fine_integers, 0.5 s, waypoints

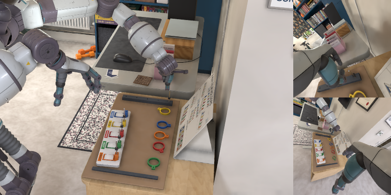R 477 -341 524, 0 0 -100, 72 70 0, 119, tips 21 -14 152, 30 130 154, 6 130 155. L 810 388 129, -2 12 -99, 4 -99 -12, 6, tips 24 -39 133, 27 -78 135, 9 -54 92. Camera 739 -1412 1230, -2 84 -55, 100 4 3
47675,-34096,52366,-12194,-28939,-8,11900,2133,-1362,15190,2989,12964,15358,578,13030,15450,81025,38808,12894,-30246,-628,254,611,2439,-3928,13306,2670,-7773,13496,892,-5386,9236

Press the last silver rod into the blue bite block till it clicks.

47657,-34128,52372,-12188,-28935,-17,11900,2125,-1353,15192,2996,12954,15362,572,13023,15453,81052,38686,11068,-30214,-590,61,641,2434,-3863,13279,2671,-7777,13493,893,-5387,9248
